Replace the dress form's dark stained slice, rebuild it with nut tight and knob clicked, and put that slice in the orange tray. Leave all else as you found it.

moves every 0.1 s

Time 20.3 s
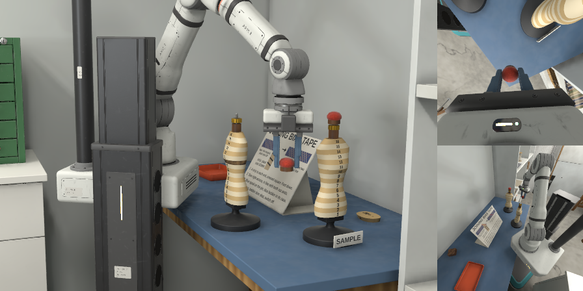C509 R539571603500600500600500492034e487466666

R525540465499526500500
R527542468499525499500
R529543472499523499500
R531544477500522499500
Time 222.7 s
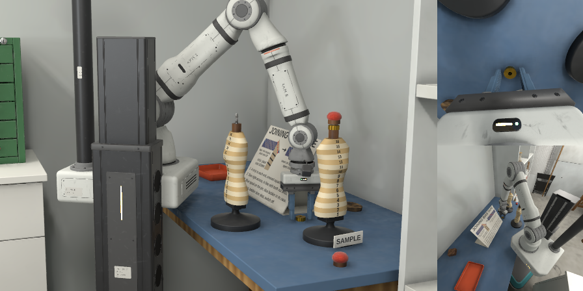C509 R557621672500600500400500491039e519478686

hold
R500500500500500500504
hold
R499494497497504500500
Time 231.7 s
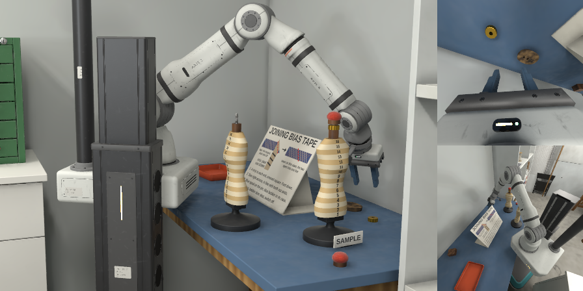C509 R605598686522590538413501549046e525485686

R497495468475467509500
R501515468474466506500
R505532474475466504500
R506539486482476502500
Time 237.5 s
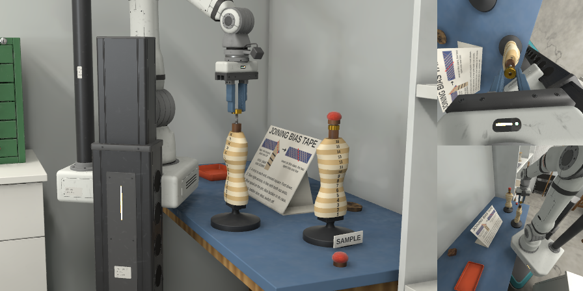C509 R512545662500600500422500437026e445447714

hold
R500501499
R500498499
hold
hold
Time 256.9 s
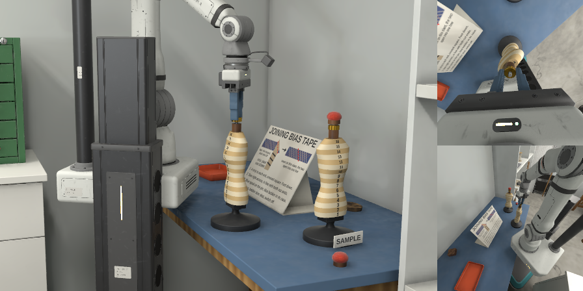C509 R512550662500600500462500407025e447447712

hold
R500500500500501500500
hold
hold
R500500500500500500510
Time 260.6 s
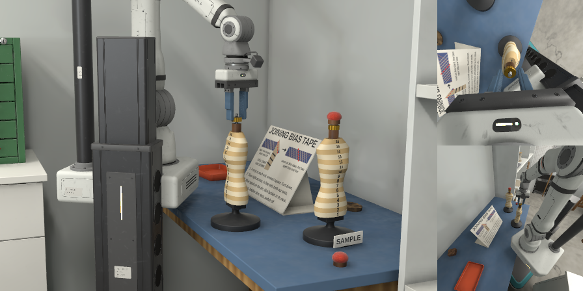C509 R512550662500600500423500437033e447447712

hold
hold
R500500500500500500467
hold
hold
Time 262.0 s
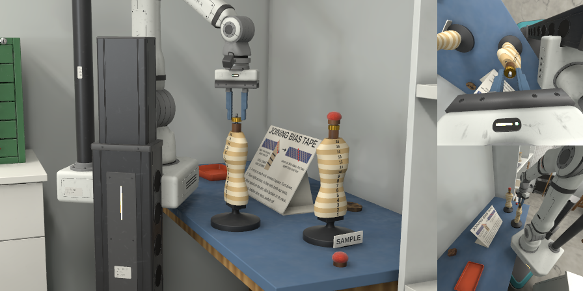C509 R512550662500600500405500532025e447447712

R499500500500563500500
R499500500500563500500
R499500500500563500500
R498500500500563500500
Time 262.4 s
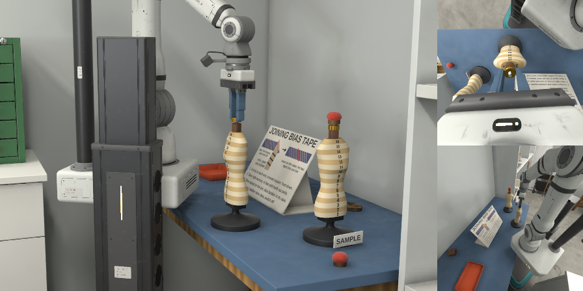C509 R512550662500600500467500594025e447447712

R498500500500562500500
R498500500500562500500
R498500501500563500500
R498500501500563500500
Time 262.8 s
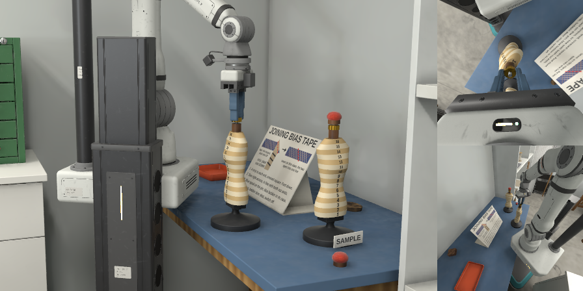C509 R512551661500600500543500590025e447447712

R498500501500563500500
R499500501500563500500
R499500501501563500500
R499500502501562500500
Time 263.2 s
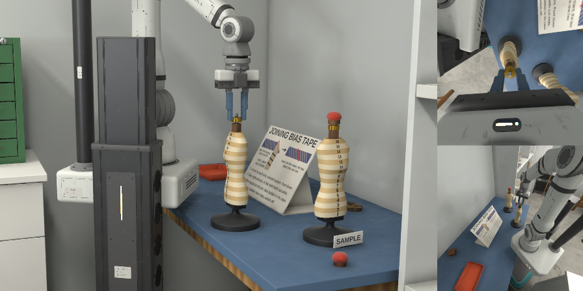C509 R512551661500600500599500511025e447447712

R499500502500562500500
R499500502500563500500
R499500502501563500500
R500500502501563500500
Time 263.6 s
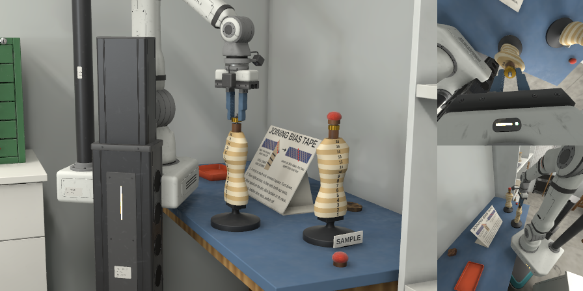C509 R512551661500600500578500438025e447447712

R500500501500563500500
R500500501500563500500
R500500501500562499500
R500500501500562499500
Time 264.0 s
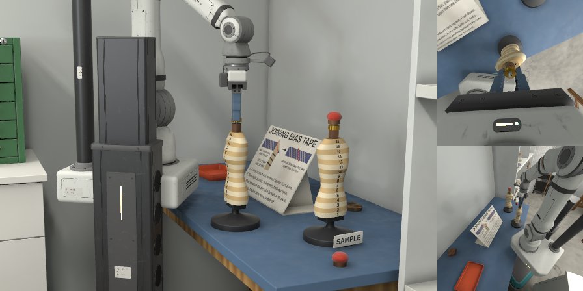C509 R512551662500600500489500401025e447447712

R500500501500549500500
R500500500500526500500
hold
hold
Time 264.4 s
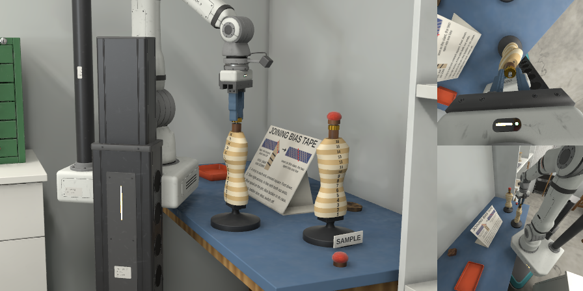C509 R512551662500600500456500410025e447447712

hold
R500500500500500500510
R500500500500500500508
hold
hold
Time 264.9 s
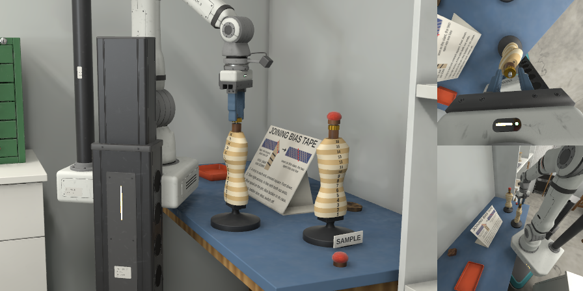C509 R512551662500600500456500410033e447447712

R500499500500486500500
R500499500500462500500
R500500500500445500500
R500500500500439500500
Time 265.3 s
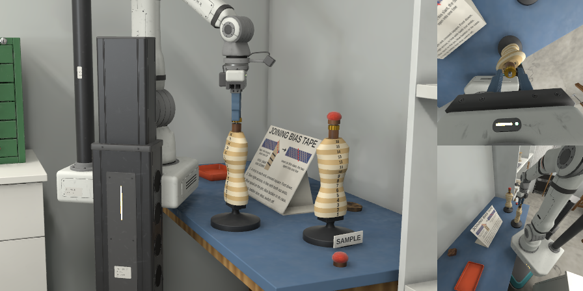C509 R512550662500600500489500401033e447447712

R500500500500437500500
R500500501500437500500
R500500501500437500500
R500500500500438500500
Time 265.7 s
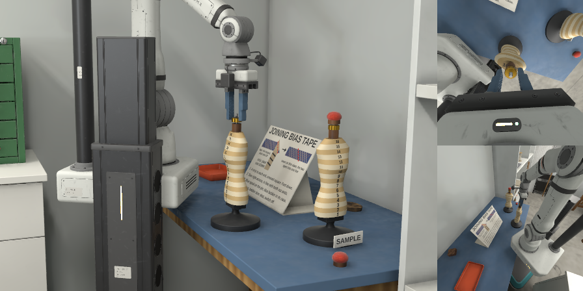C509 R512551662500600500578500438033e447447712

R500500500500438500500
R500500500500437500500
R500500500500437500500
R500500500500437500500
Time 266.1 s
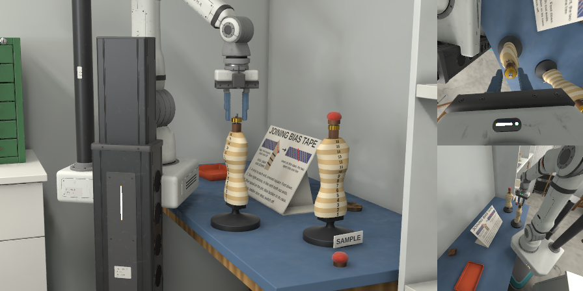C509 R512551662500600500597500523033e447447712

R500500500500438500500
R500500500500438500500
R500499500499437500500
R500499500499437500500
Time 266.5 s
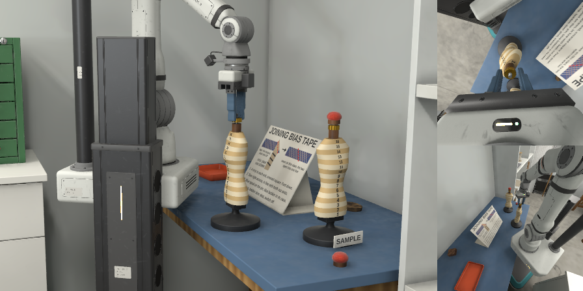C509 R512551662500600500543500590033e447447712

R500500500500437500500
R500500500500438500500
R500500500500438500500
R500500500499437500500
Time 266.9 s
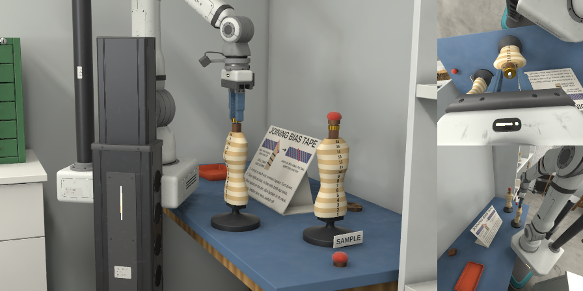C509 R512551662500600500456500590033e447447712

R500500500499437500500
R500500500500437500500
R500500500500438500500
R500500500500438500500
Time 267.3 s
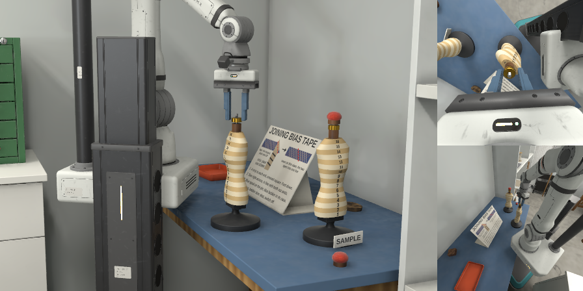C509 R512551662500600500402500522033e447447712

R500500500500437500500
R500500500500437500500
R500500500500451500500
R500499500500475500500
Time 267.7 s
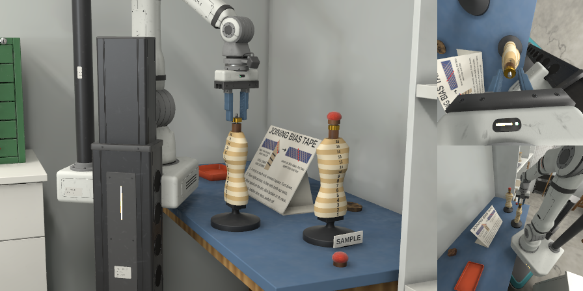C509 R512551662500600500415500447033e447447712

hold
hold
hold
R500500500500500500467
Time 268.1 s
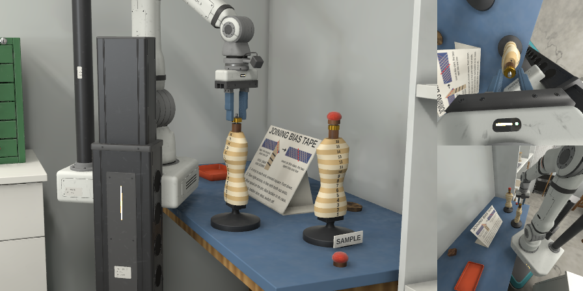C509 R512551662500600500422500437033e447447712

hold
hold
R500500500
R500500500499513500500
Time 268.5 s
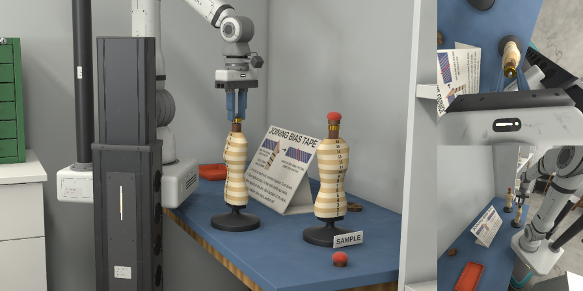C509 R512551662500600500421500438025e447447712

R500500500500537500500
R500500500500555500500
R500500500500562500500
R499500500500563500500
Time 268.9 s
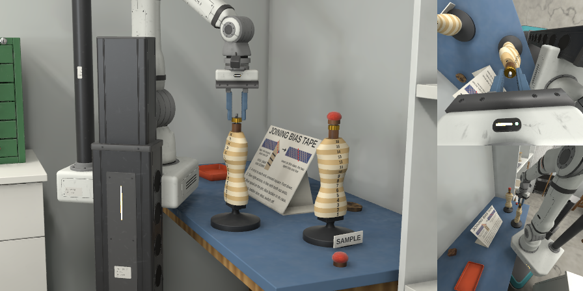C509 R512551662500600500401500510025e447447712

R499500500500563500500
R499500500500563500500
R499500500500563500500
R499500500500562500500
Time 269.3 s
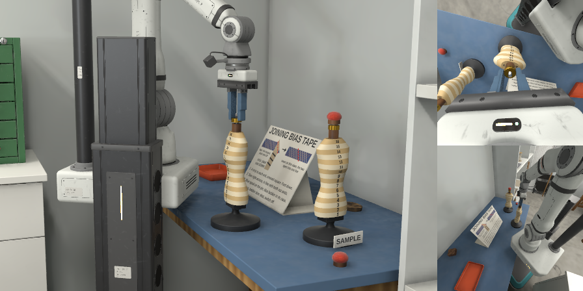C509 R512551662500600500437500578025e447447712

R499500500500562500500
R498500500500563500500
R498500500500563500500
R498500501500563500500
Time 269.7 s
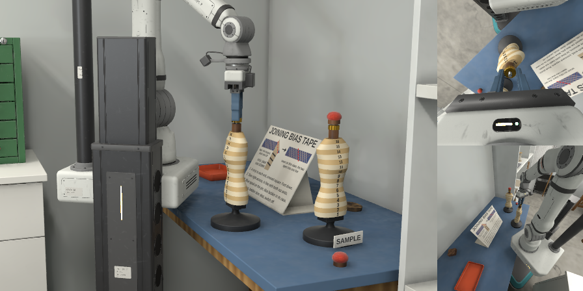C509 R512551661500600500533500595025e447447712

R498500501500563500500
R498500501501563500500
R499500501501562500500
R499500501501562500500
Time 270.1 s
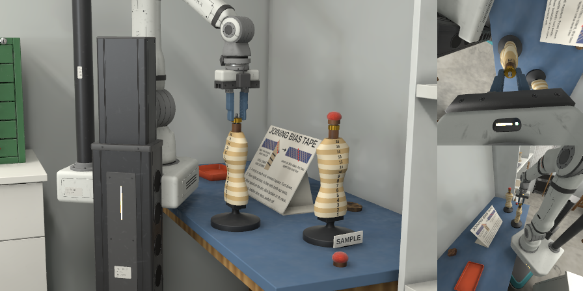C509 R512551661500600500594500534025e447447712

R499500501501563500500
R499500502501563500500
R499500502501563500500
R499500502500563500500
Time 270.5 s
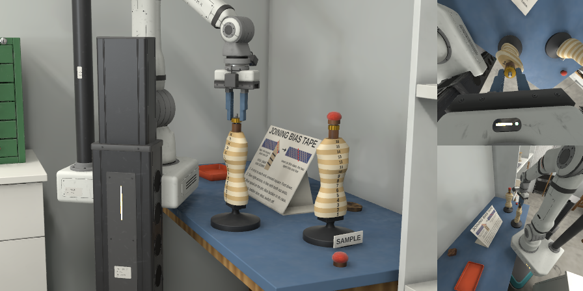C509 R512551661500600500585500447025e447447712

R500500501500563500500
R500500501500562500500
R500500501500562499500
R500500501500563499500
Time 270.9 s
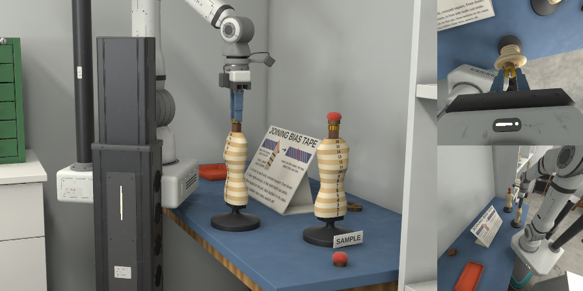C509 R512551661500600500523500403025e447447712

R500500501500563499500
R500500501500549500500
R500500500500525500500
hold
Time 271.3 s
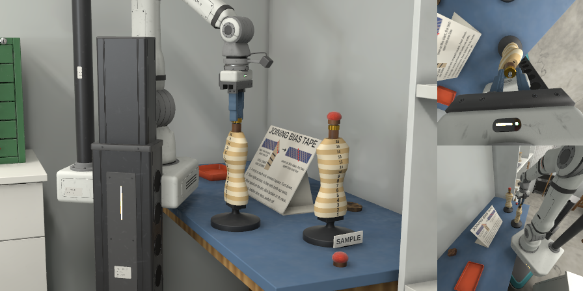C509 R512551662500600500457500410025e447447712

R500500500500501500500
hold
hold
R500500500500500500510
R500500500500500500508
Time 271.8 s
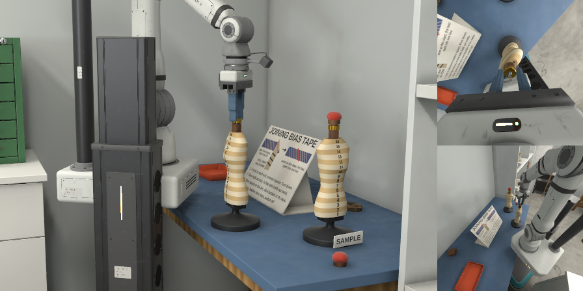C509 R512551662500600500456500410032e447447712

hold
hold
R500500500500488500500
R500500500500466500500
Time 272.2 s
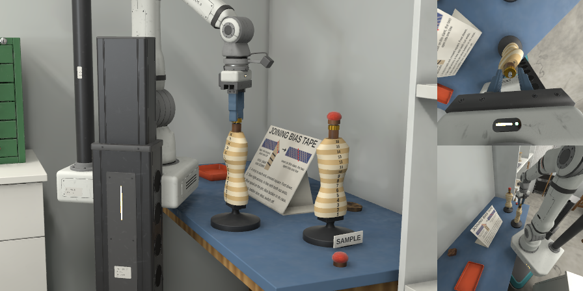C509 R512551662500600500462500408033e447447712

R500500500500450500500
R500500501500444500500
R500500501500444500500
R500500500500444500500
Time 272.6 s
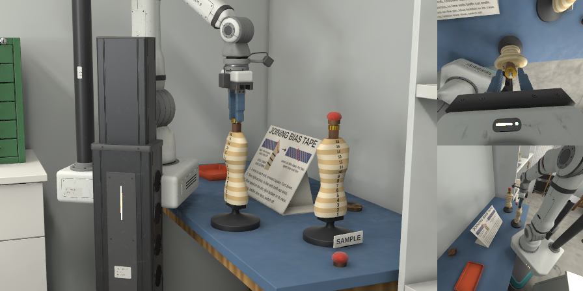C509 R512551662500600500545500410033e447447712

R500500500500443500500
R500500500500443500500
R500500500500444500500
R500500500500444500500
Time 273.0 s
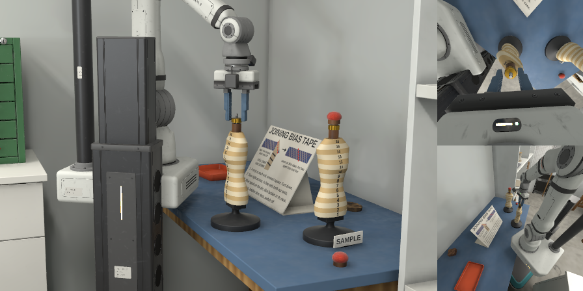C509 R512551662500600500596500471033e447447712

R500500500500443500500
R500499500500443500500
R500499500500444500500
R500500500500444500500
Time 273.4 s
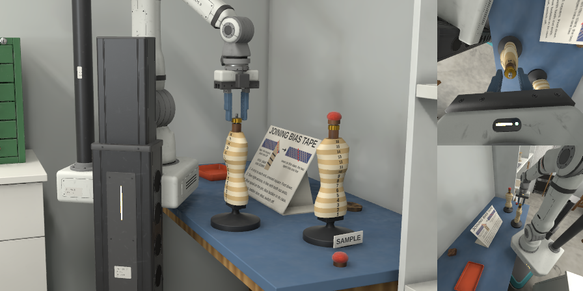C509 R512551662500600500587500549033e447447712

R500500500500443500500
R500500500500443500500
R500500500499456500500
R500500500499477500500
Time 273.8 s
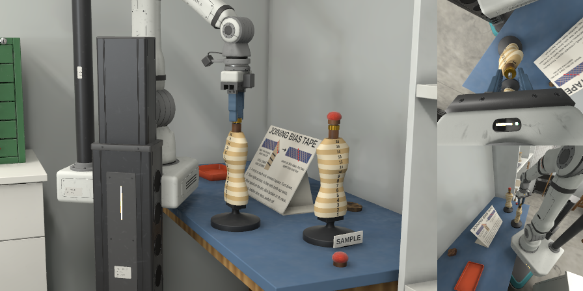C509 R512551662500600500539500592033e447447712

hold
hold
hold
R500500500500501500467
hold
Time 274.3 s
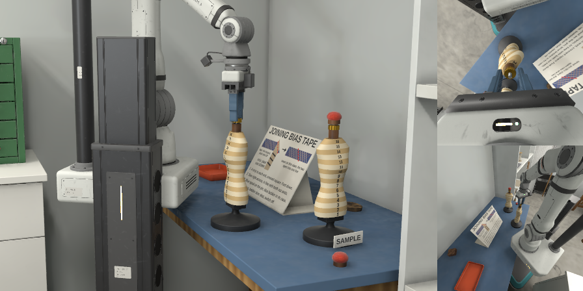C509 R512551662500600500533500594033e447447712

hold
hold
R500500500500513500500
R500500500500536500500
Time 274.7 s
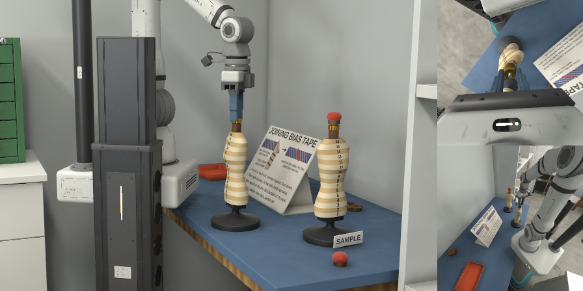C509 R512551662500600500540500592026e447447712

R500500500501554500500
R500500500501561500500
R500500500500562500500
R500500500500561500500
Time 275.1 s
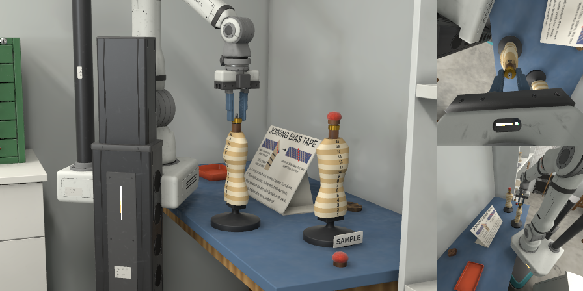C509 R512551662500600500594500533026e447447712

R500500500500561500500
R499500500500562500500
R499500500500562500500
R499500500500561500500
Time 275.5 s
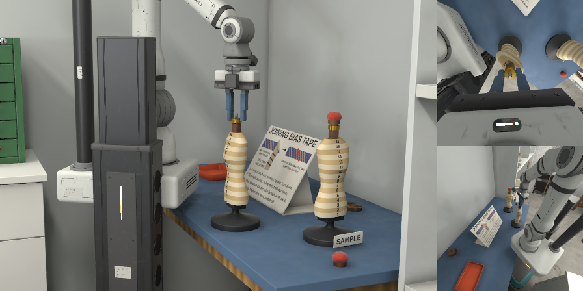C509 R512551662500600500586500448026e447447712

R499500500500561500500
R499500500500562500500
R499500500500549500500
R499500501500526500500
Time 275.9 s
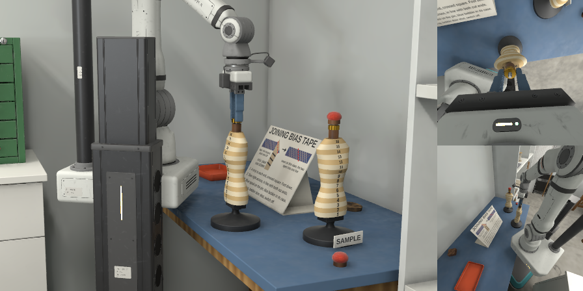C509 R512551661500600500528500404026e447447712

hold
hold
hold
R500500501500518500500
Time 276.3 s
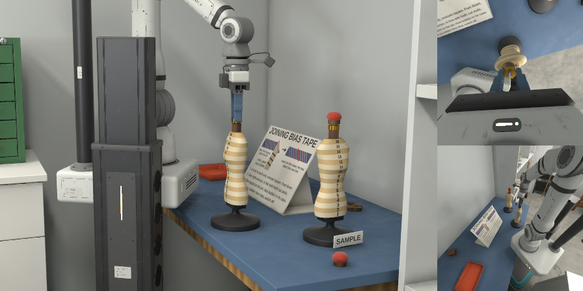C509 R512551661500600500516500401026e447447712

R500500501500534500500
R500500501500542500500
R500500501500540500500
R500500501500527500500
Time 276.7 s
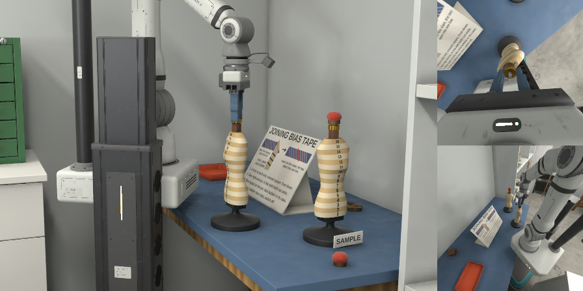C509 R512551662500600499466500406026e447447712

hold
hold
hold
R500500500501501500514
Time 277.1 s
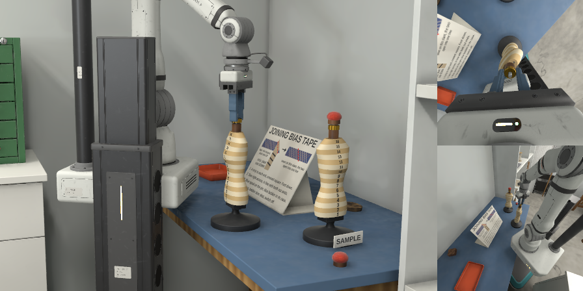C509 R512551662500600499457500410026e447447712

hold
hold
R500500500500500500500
hold
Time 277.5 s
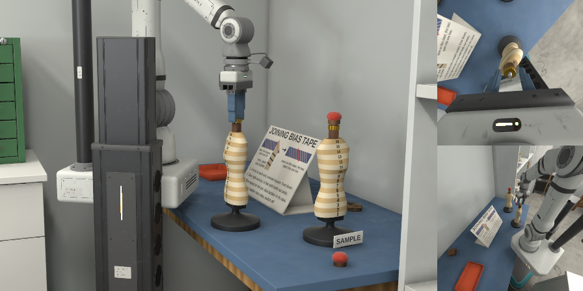C509 R512551661500600500457500410040e447447712

hold
R504496497500499500500
R513490490500496500500
R524490479500491500500
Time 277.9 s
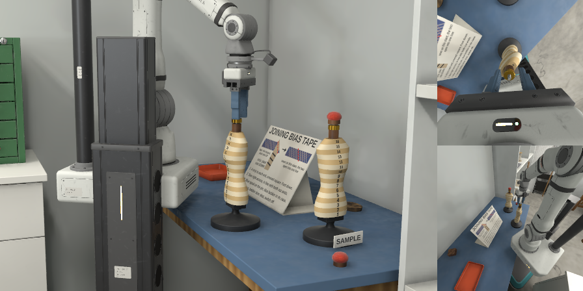C509 R515549659500600500460500408040e449447711

R533496468500487500500
R537504461500485500500
R536509458500483500500
R533513458500482500500
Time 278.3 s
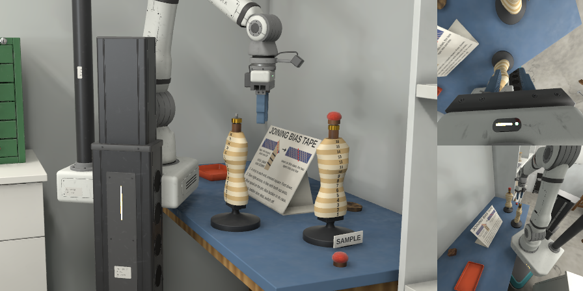C509 R529551642499600501482500402040e464449698

R530515458499481499500
R526518459499481499500
R522519460499481499500
R519522461500481500514
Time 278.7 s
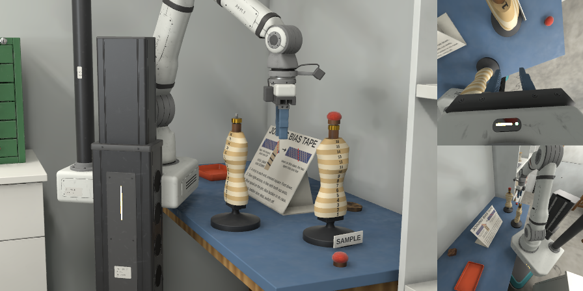C509 R539558625500600500509500400040e478455684

R517524462500481500500
R516527463499481499500
R515529464499481499500
R515531466499481500500
